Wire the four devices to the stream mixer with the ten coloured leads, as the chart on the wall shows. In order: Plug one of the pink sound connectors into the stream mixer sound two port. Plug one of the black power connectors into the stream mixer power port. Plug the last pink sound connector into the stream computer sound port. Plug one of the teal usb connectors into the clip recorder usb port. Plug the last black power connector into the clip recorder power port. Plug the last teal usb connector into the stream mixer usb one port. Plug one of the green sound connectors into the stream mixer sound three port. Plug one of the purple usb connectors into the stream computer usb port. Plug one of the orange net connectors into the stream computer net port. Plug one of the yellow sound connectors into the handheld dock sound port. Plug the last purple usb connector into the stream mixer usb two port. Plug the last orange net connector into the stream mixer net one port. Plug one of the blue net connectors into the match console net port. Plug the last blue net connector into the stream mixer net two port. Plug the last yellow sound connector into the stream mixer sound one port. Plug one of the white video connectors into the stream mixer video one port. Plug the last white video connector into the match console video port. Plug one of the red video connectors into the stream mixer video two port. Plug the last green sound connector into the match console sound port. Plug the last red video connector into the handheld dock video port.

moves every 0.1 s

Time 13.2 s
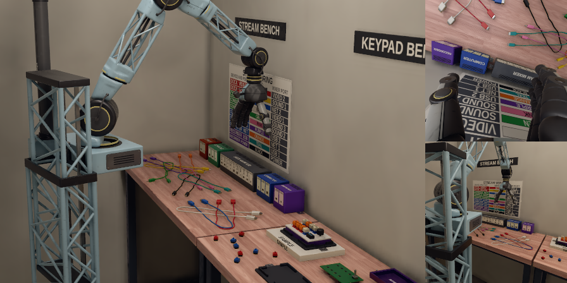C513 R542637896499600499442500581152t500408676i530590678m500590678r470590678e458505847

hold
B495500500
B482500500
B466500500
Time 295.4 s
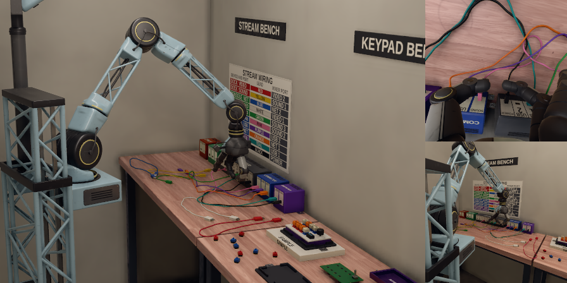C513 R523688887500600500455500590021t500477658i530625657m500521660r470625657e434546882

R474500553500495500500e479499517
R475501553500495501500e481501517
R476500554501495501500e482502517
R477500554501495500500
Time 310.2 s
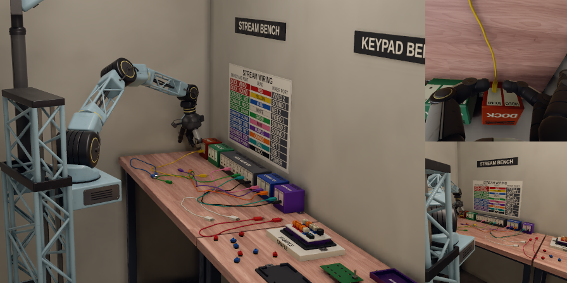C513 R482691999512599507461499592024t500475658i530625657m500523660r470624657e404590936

R498492476494488510500e515493493
R494496468495475507500t500501500m500499500e507480489
R491497462496464504500e506466480
R490498462498459502500e510460473
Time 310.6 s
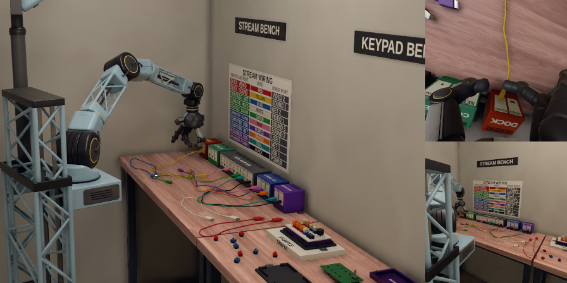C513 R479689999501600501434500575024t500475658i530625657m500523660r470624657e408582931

R492499464499458501500
R491500464499458500500
R490499463499457499500
R490500462500455499500
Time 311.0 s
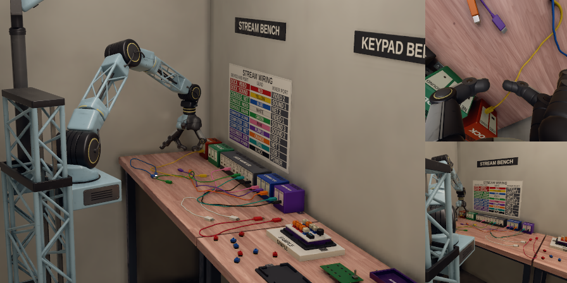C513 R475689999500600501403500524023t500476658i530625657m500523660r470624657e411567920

R491499461500454500500e507470471
R491501459499454500500
R490505459499457500500
R491513463499467500500
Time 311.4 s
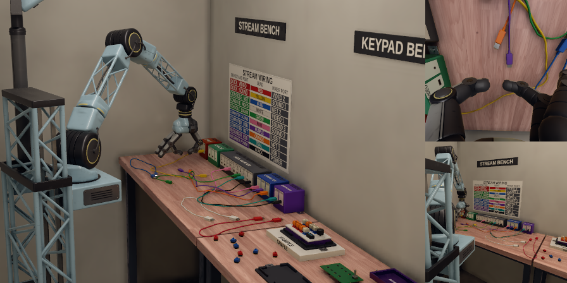C513 R471689985500600501408500460023t500476658i530625657m500522660r470624657e414555907

R493520469499479500500
R494521479499490500500e512497491
R497516487
R499508494
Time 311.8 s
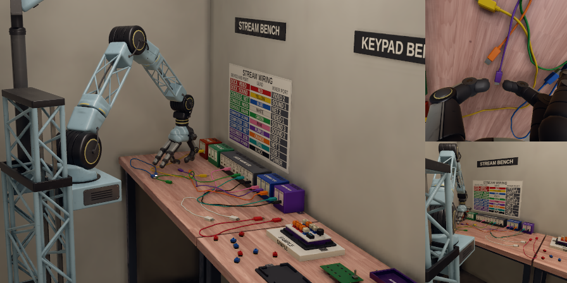C513 R469697975500600500418500442023t500476658i530625657m500522660r470624657e418552902

R499503498
hold
hold
hold
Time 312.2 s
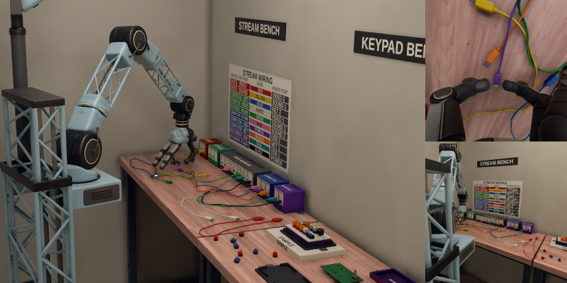C513 R468698975500600500418500443023t500476658i530625657m500522660r470624657e419553902

hold
R500501499502501502500
R500502498503503504500e516499491
R501504497505504506500e526499484
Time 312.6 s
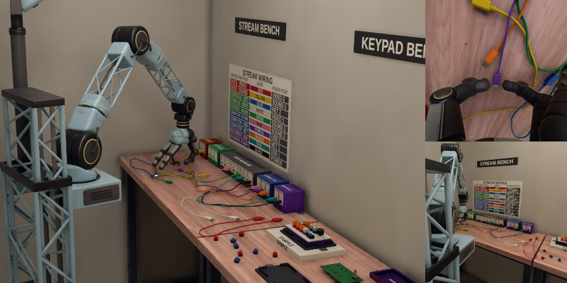C513 R468698975496600503417498445023t500476658i530625657m500522660r470624657e421552901

R501505496507505507500e532499479
R501506495508505509500e536500476
R501505494509505510500e535501476
R501506495508505509500e531502478
